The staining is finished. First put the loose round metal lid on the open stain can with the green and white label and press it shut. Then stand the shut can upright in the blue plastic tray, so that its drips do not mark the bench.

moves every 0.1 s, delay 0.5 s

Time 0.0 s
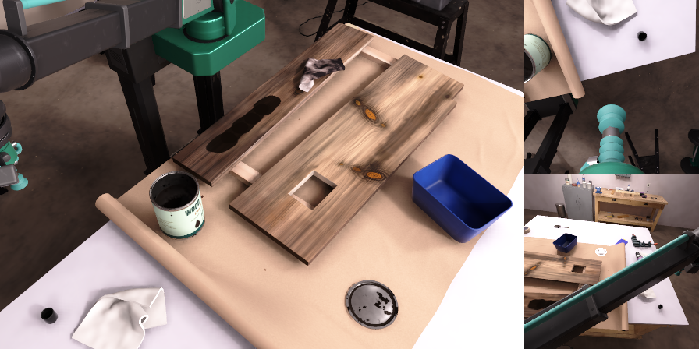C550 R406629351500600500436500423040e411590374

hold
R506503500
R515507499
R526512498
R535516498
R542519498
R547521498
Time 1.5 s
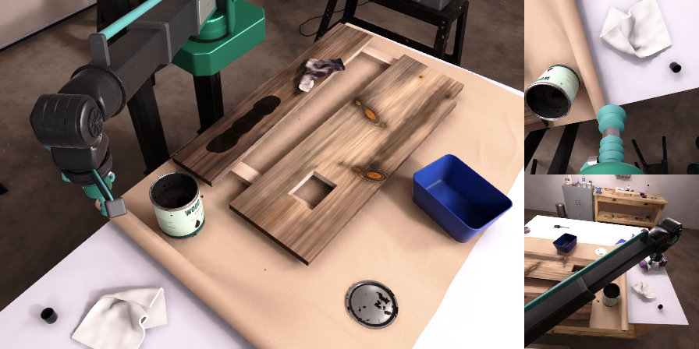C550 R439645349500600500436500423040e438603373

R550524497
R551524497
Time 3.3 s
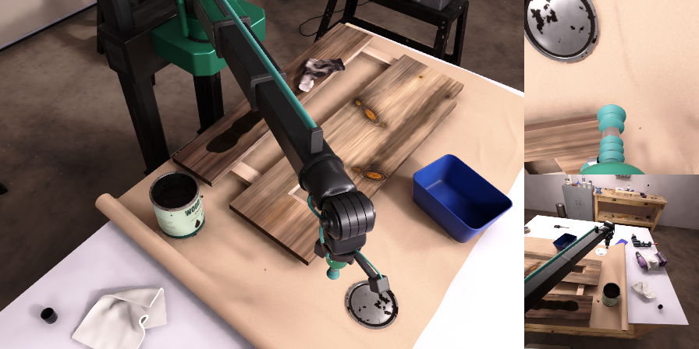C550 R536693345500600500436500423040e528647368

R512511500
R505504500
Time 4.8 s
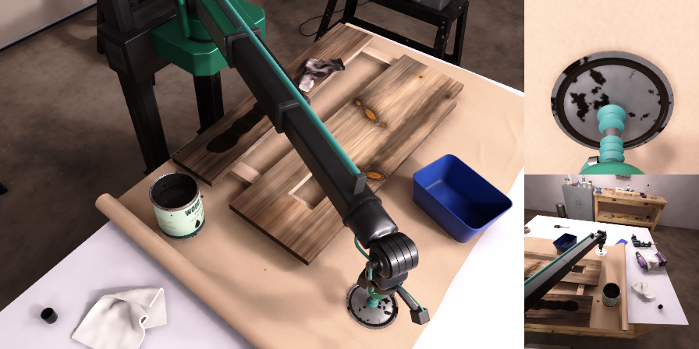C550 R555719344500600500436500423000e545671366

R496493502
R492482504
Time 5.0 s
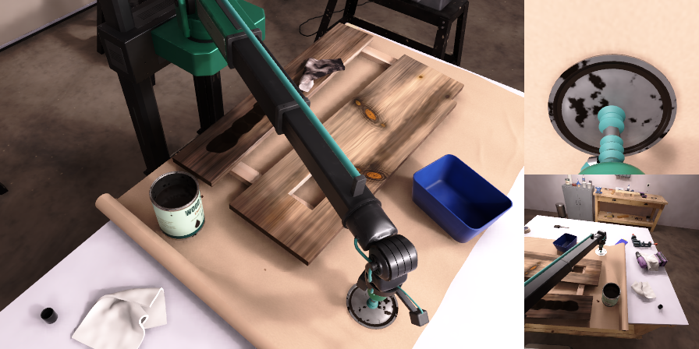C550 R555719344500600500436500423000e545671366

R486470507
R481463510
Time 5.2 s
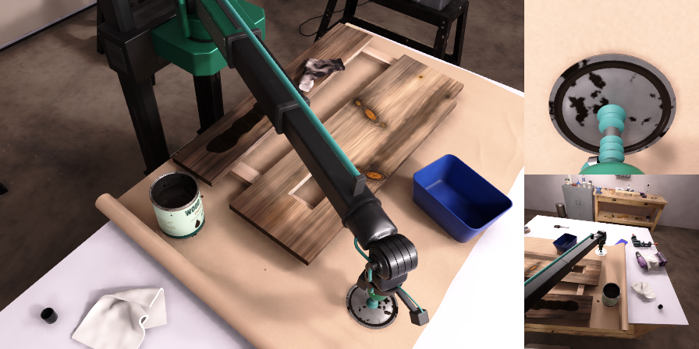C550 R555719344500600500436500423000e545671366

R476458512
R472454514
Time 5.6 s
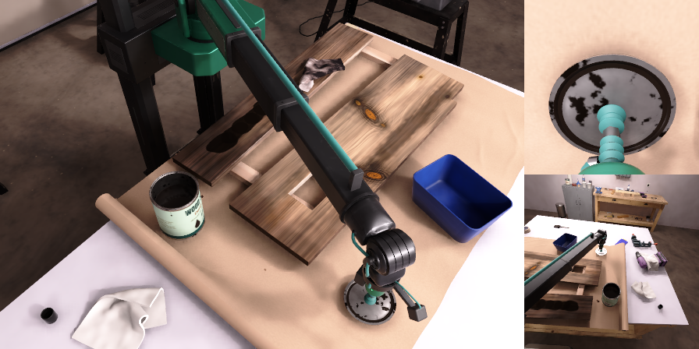C550 R553714345500600500436500423000e543668367

R461464519
R458469521
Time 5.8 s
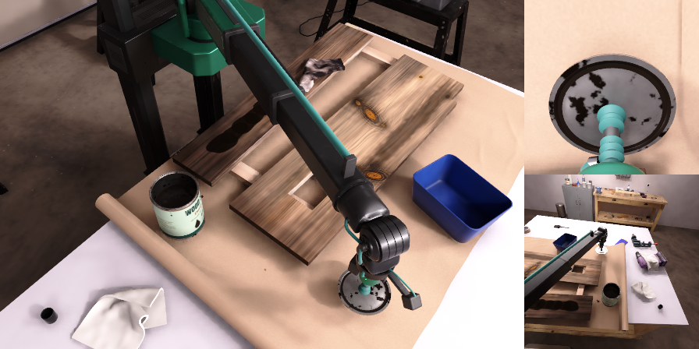C550 R548706347500600500436500423000e540661369

R454476523
R453483524
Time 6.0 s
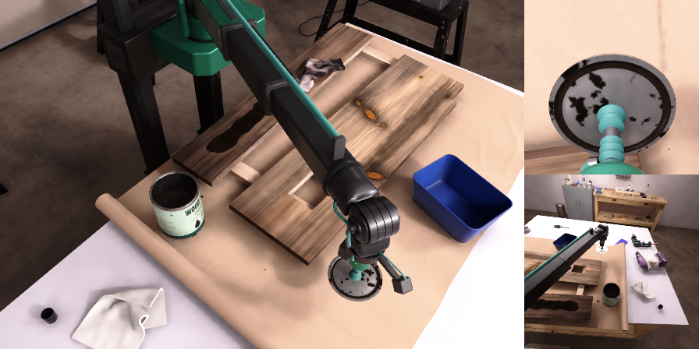C550 R540694351500600500436500423000e531648374

R450490525
R449494525
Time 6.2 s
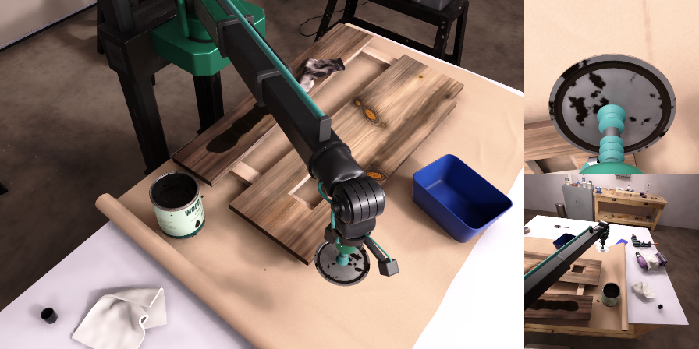C550 R535688354500600500436500423000e528644376

R450497525
R450499525
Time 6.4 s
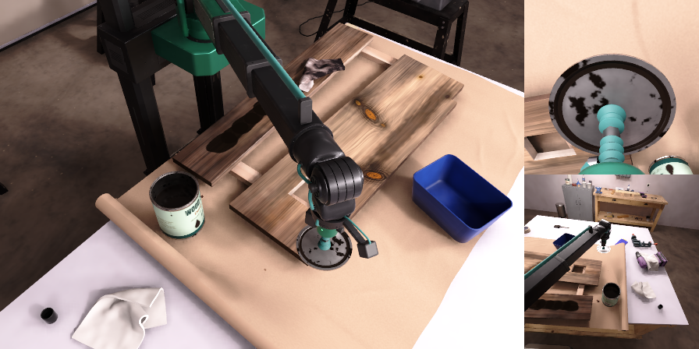C550 R523681359500600500436500423000e515636383

R450500526
R448501526
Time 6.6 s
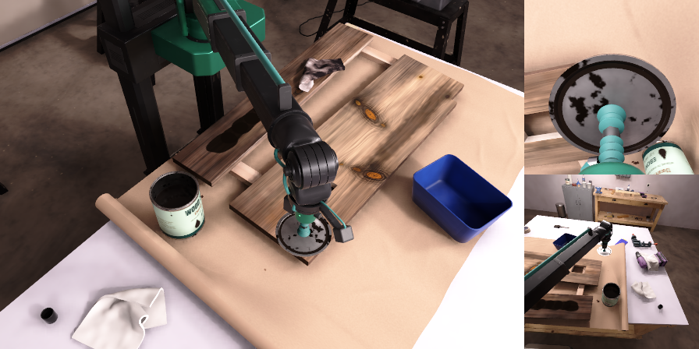C550 R512678365500600500436500423000e505634388

R449501525
R448501525
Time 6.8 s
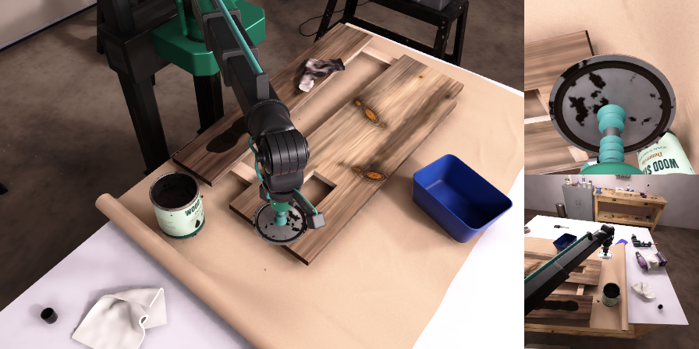C550 R504677369500600500436500423000e500634391

R450502525
R450505525
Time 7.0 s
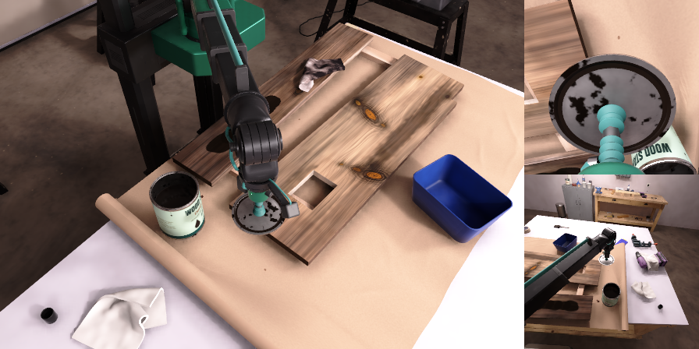C550 R493677374500600500436500423000e491634396

R456506522
R462506519
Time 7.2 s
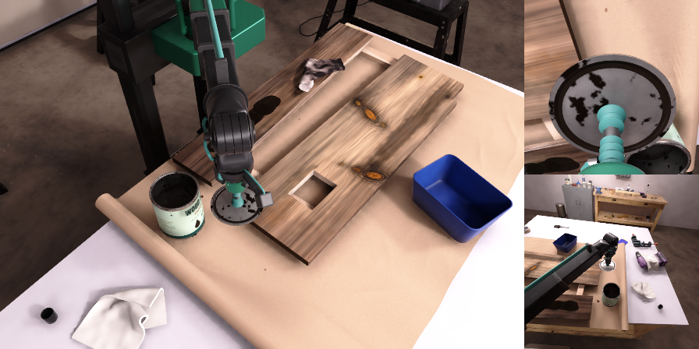C550 R480678381500600500436500423000e476635405

R471506515
R480505510
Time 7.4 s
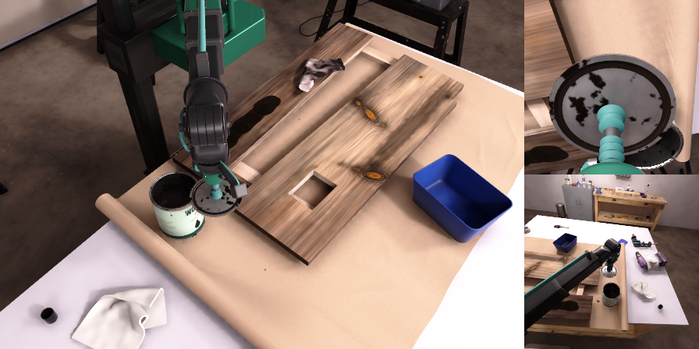C550 R469678386500600500436500423000e466635410

R489503505
hold
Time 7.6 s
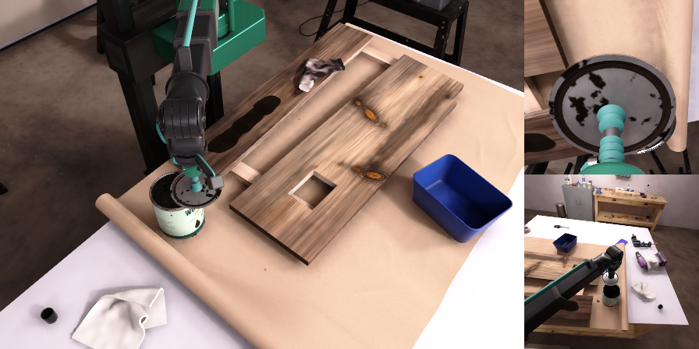C550 R461679390500600500436500423000e462636413

hold
hold
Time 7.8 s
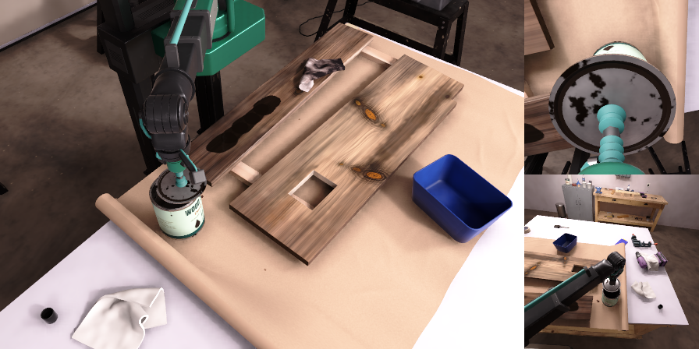C550 R454680393500600500436500423000e455637417

R500506500
R500512500
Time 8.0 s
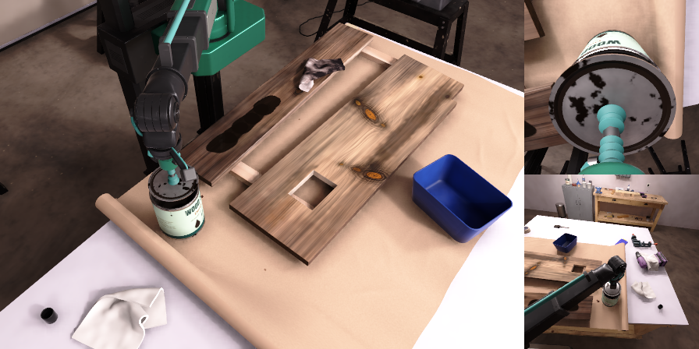C550 R450681395500600500436500423000e451638419

R501514500
R501512500
R500511500
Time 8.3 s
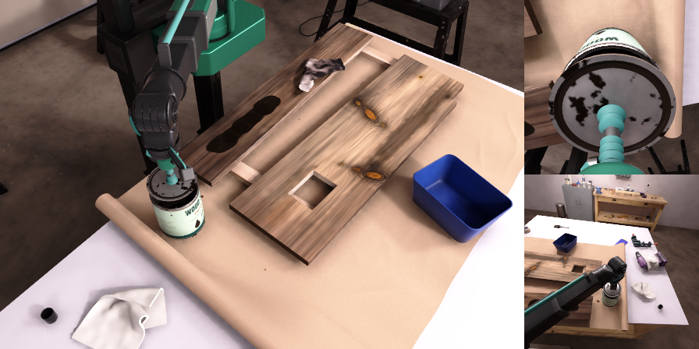C550 R450681395500600500436500423000e450638420

R500509500
R500508500
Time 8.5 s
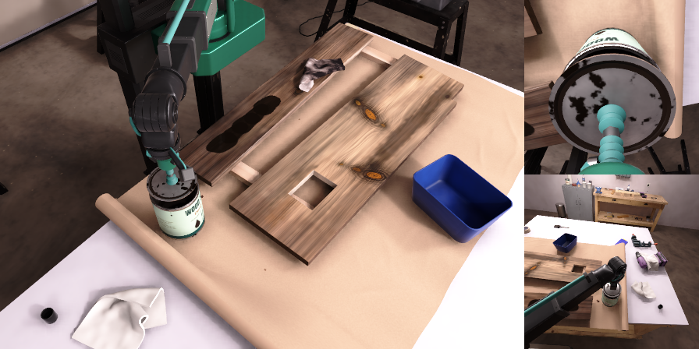C550 R450683395500600500436500423000e450640420

R500511500
R500514500
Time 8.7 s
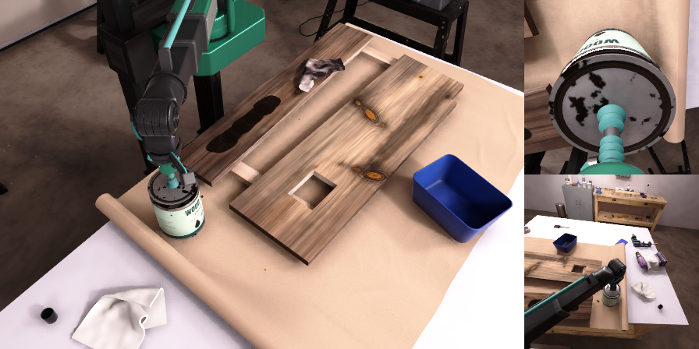C550 R450686395500600500436500423000e450643420

R500515500
hold
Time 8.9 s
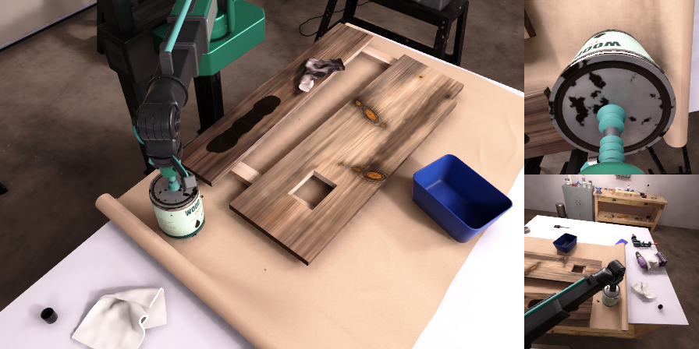C550 R450688395500600500436500423000e450644420

R500510500
hold
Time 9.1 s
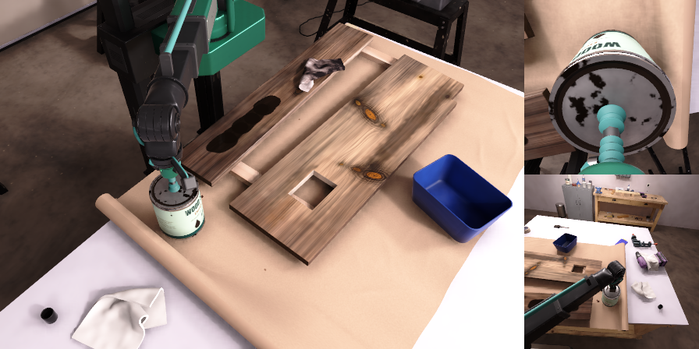C550 R450688395500600500436500423000e450644420

hold
R500500500
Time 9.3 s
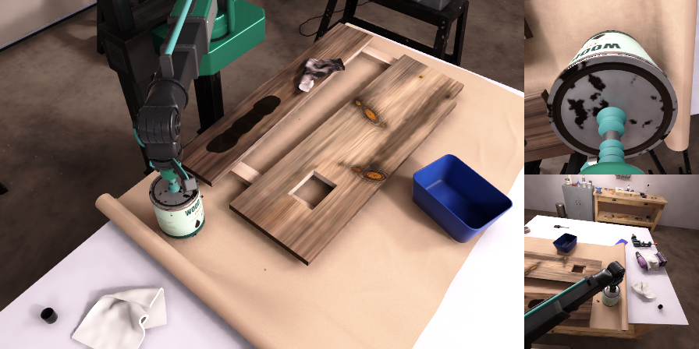C550 R450689395500600500436500423000e450645420

R500490500
R500479500
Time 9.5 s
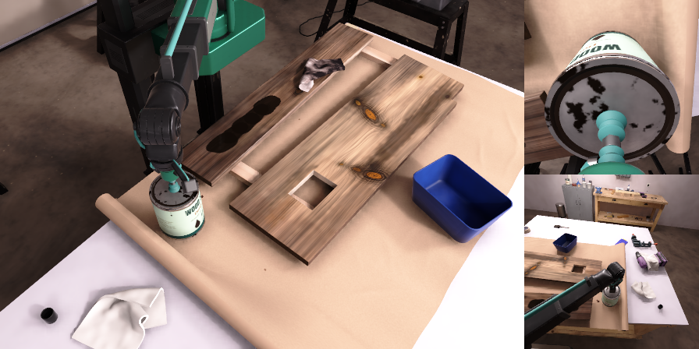C550 R450690395500600500436500423000e450646420

R500470501
R501463501
R504457500
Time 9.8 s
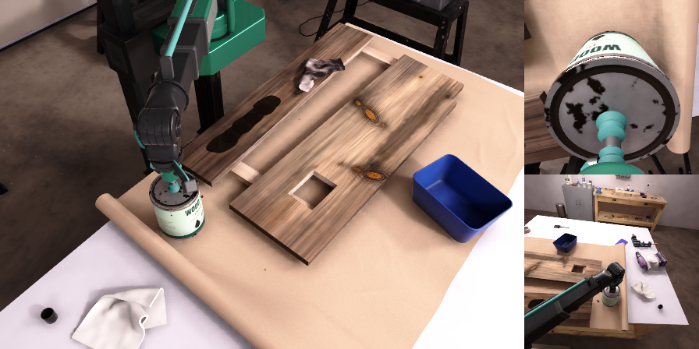C550 R450690395500600500436500423000e450646420

R512450501
R522451502
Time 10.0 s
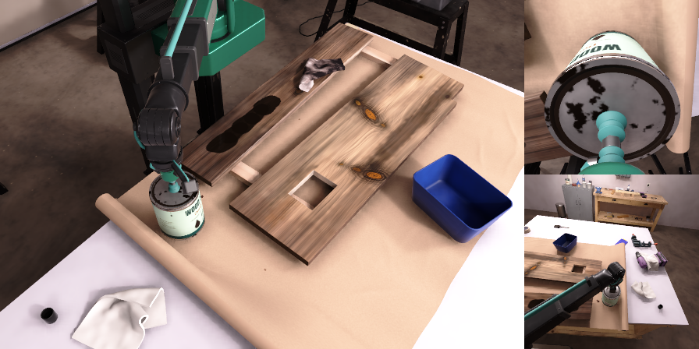C550 R450689395500600500436500423000e450643420

R535461502
R545473501
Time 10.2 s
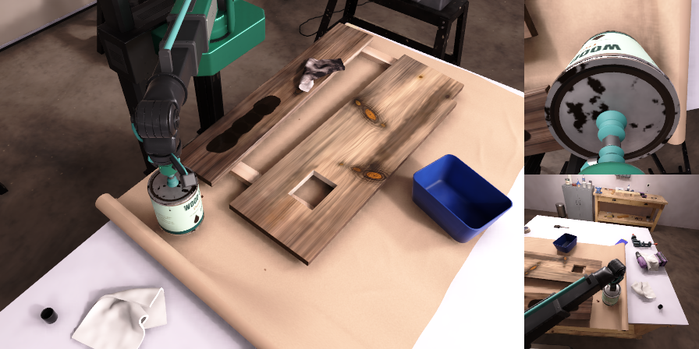C550 R450682395500600500436500423000e450637420

R552484502
R555492503
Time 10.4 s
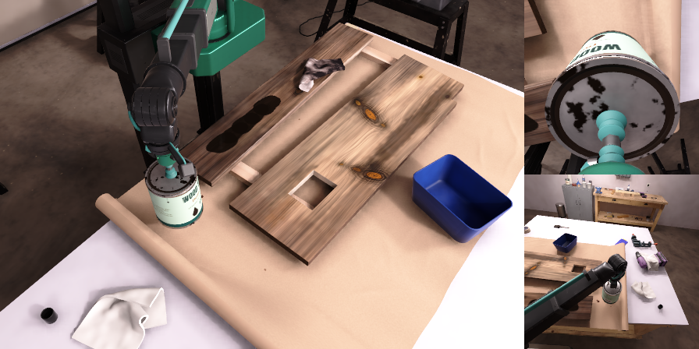C550 R451673395500600500436500423000e452628420

R555497503
R555498503
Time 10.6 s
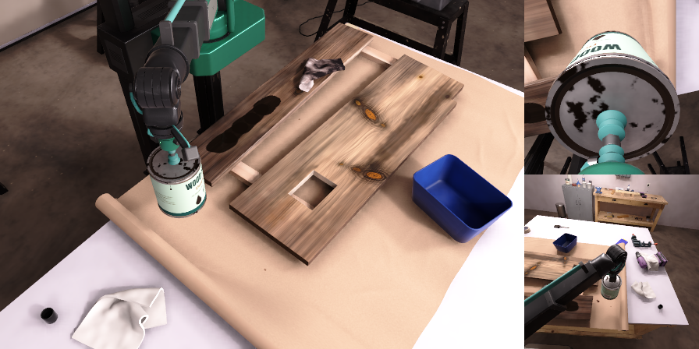C550 R456663396500600500436500423000e458621420

R556498502
R555498502
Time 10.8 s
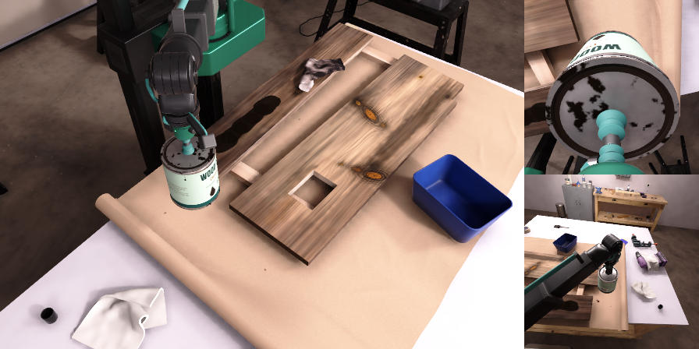C550 R467659396500600500436500423000e467618420

R556498503
R555498503
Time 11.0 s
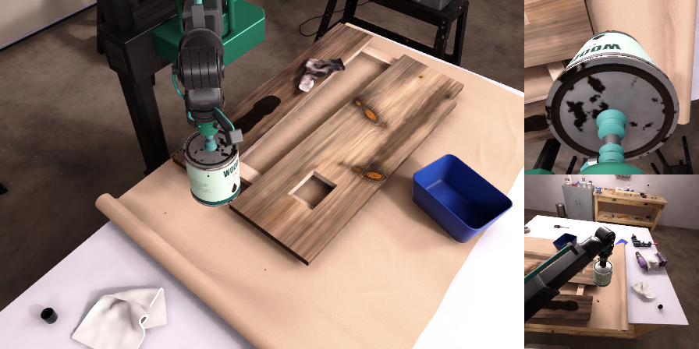C550 R478658397500600500436500423000e477618420

R554498503
R556498502
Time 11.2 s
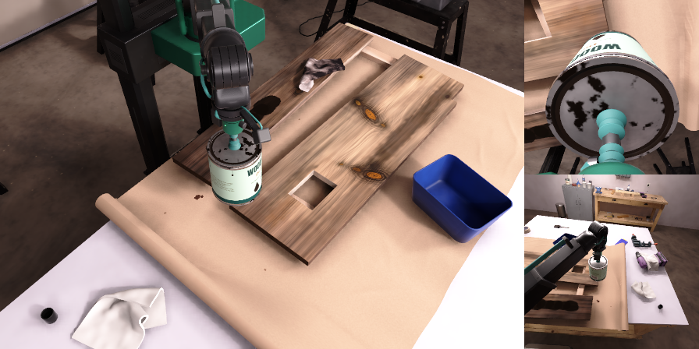C550 R487658397500600500436500423000e483618421

R555498503
R554497503
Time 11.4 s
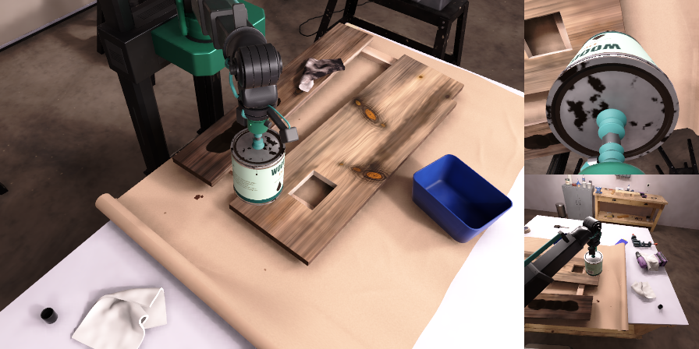C550 R502658398500600500436500423000e498618421

R555497503
R556498503
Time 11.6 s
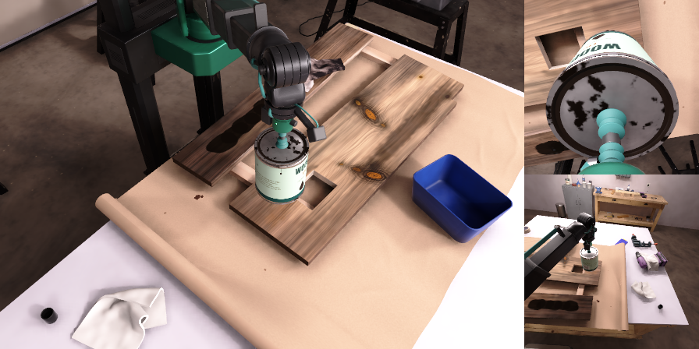C550 R513658399500600500436500423000e508617421

R555498503
R555497503
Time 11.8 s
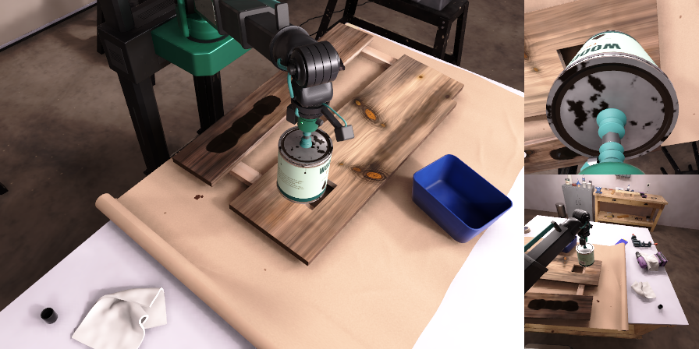C550 R525658399500600500436500423000e518617421

R554497502
R555498502
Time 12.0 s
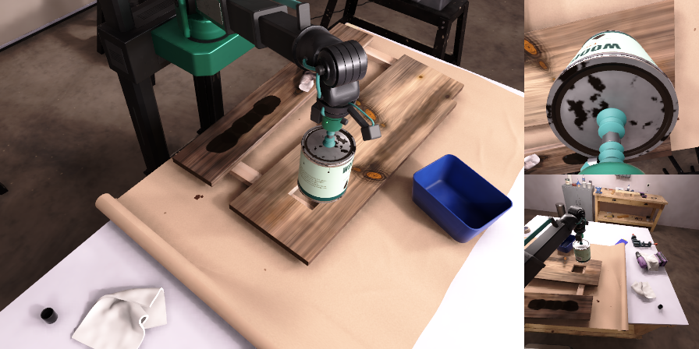C550 R536658400500600500436500423000e529617421

R555498503
R555498503
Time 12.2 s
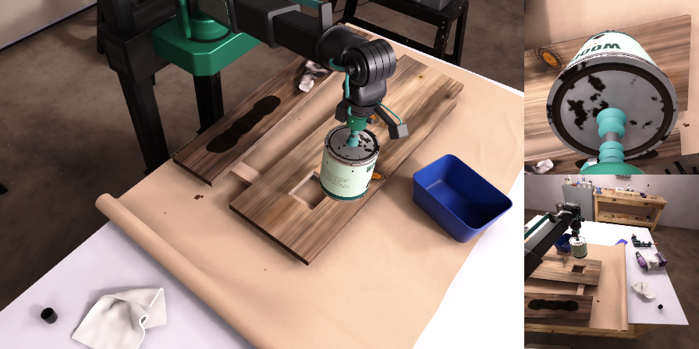C550 R548658400500600500436500423000e540617421

R555499503
R553500502
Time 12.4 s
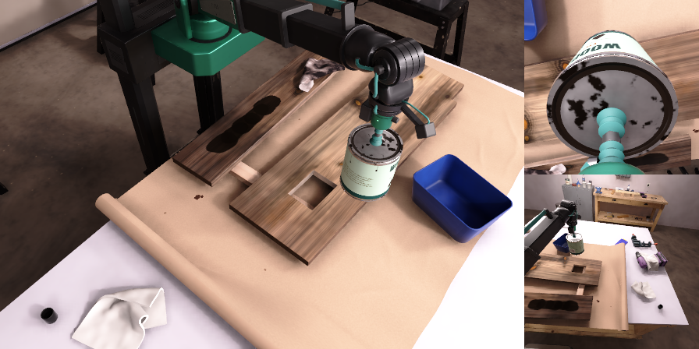C550 R560658401500600500436500423000e550617421

R551501503
R543502502
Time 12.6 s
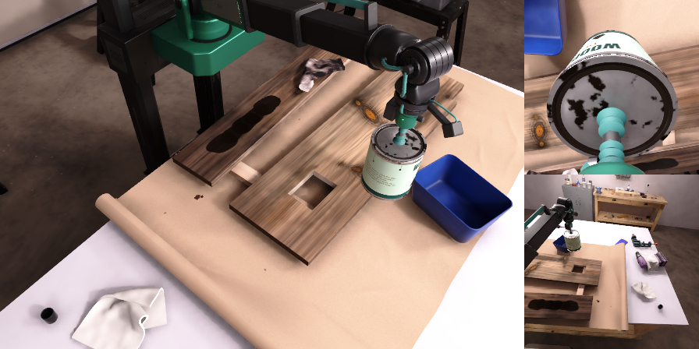C550 R572658401500600500436500423000e561617421

R535502502
R528502502
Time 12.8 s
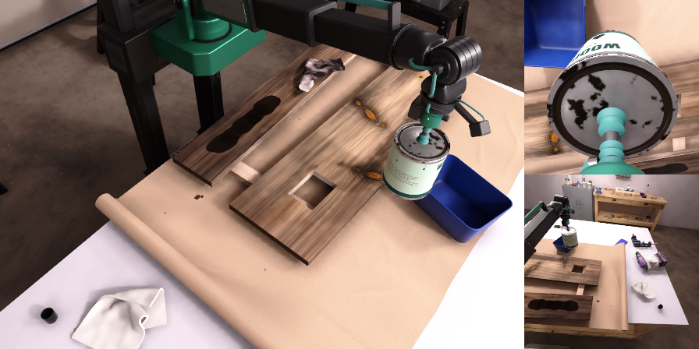C550 R583658402500600500436500423000e571617421

R519502502
R513501501
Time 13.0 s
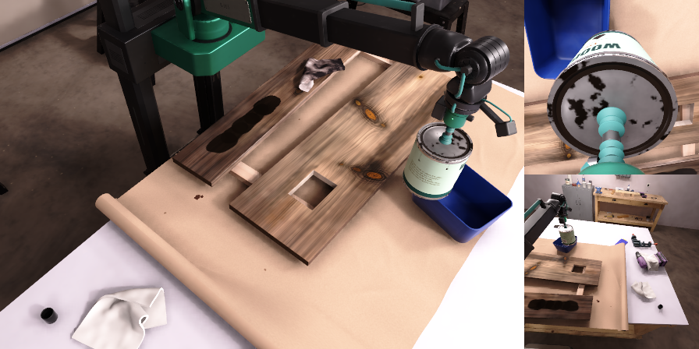C550 R592659403500600500436500423000e577617421

R507499500
hold
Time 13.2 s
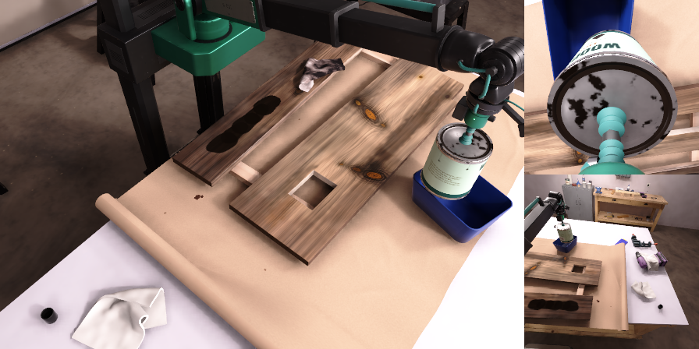C550 R602660403500600500436500423000e586618421

hold
hold
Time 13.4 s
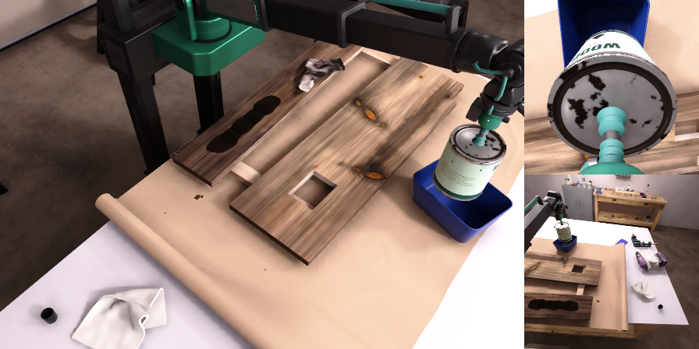C550 R608661403500600500436500423000e591618421

hold
hold
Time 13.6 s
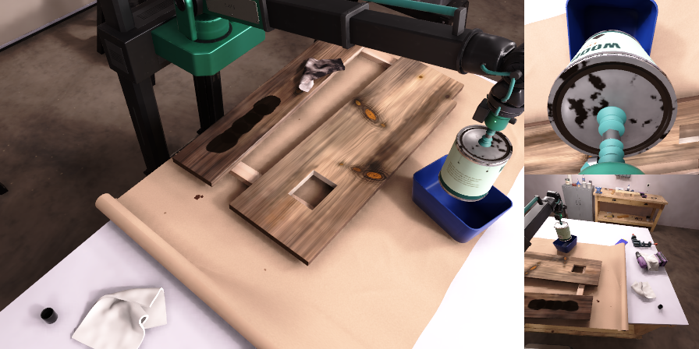C550 R611662404500600500436500423000e594619421

R499496501
hold
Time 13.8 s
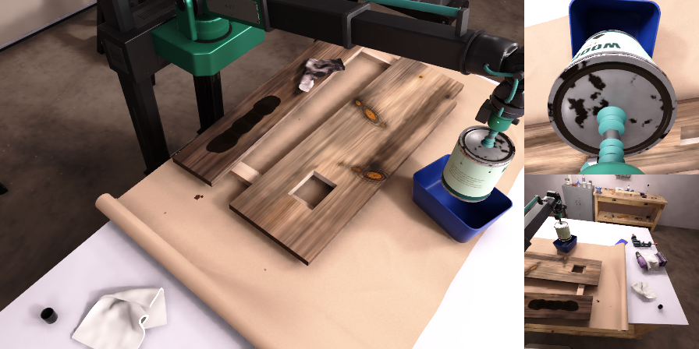C550 R612662403500600500436500423000e595619421

hold
hold
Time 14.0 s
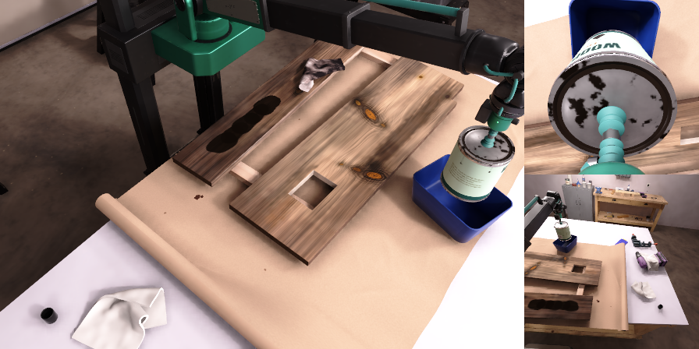C550 R612662403500600500436500423000e595619421

R500509500
R500520500
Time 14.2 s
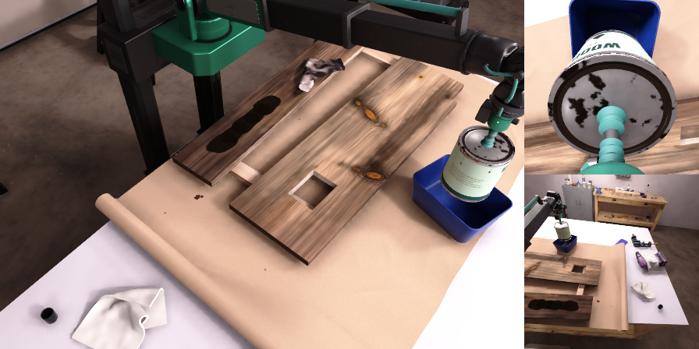C550 R612662403500600500436500423000e595619421

R500531500
R500536500
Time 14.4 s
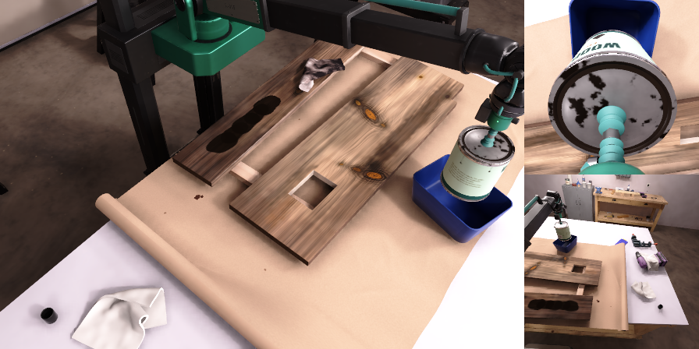C550 R612661404500600500436500423000e595619421

R499536501
R499533500
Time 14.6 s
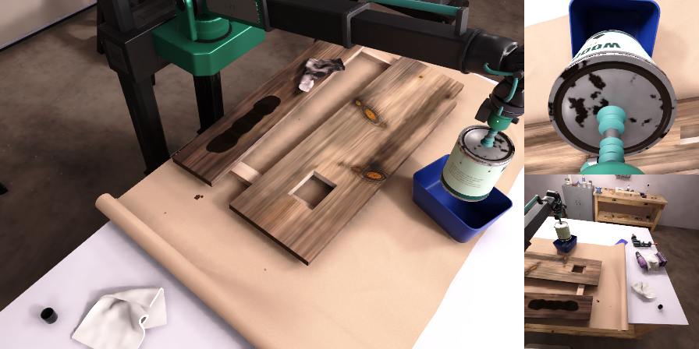C550 R612662404500600500436500423000e595620421

R499524500
R500517500
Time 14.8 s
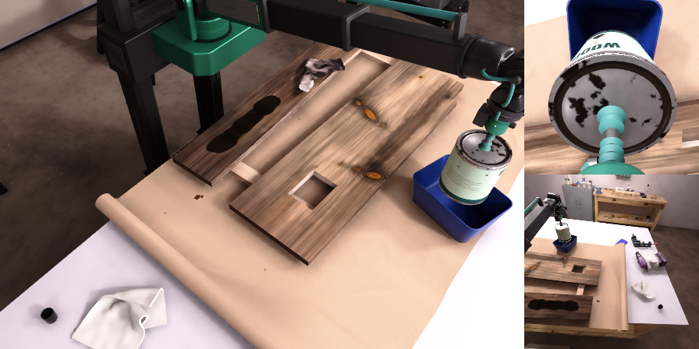C550 R612668403500600500436500423000e595626421

R500509501
R500505501
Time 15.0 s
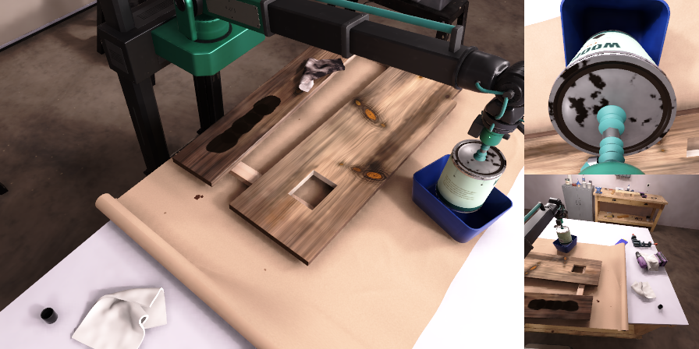C550 R612674403500600500436500423000e595630421

hold
hold
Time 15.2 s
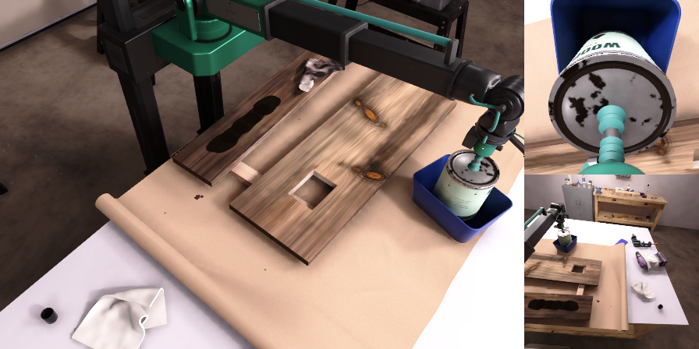C550 R612683403500600500436500423000e595639422

R500502500500500500530
hold
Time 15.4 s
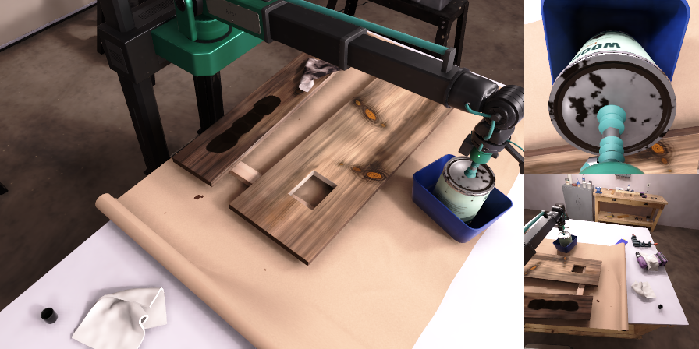C550 R612687403500600500436500423000e595642422

hold
hold
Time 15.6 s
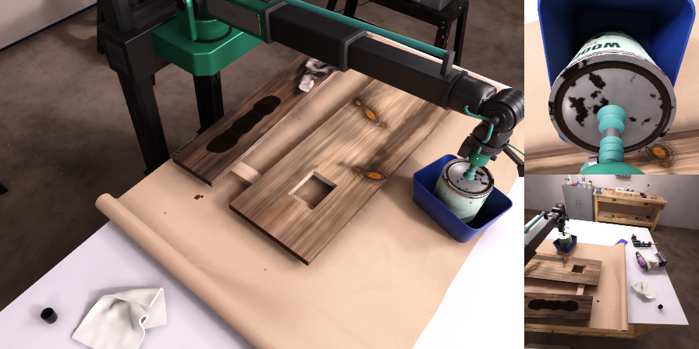C550 R612687404500600500436500423000e595642422

hold
hold
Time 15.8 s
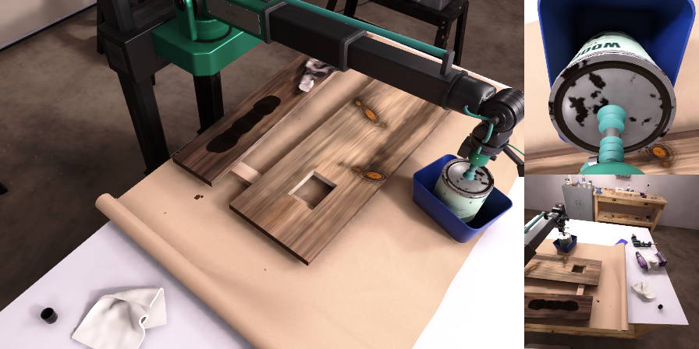C550 R612687404500600500436500423000e595642422

R500496500
R500488500
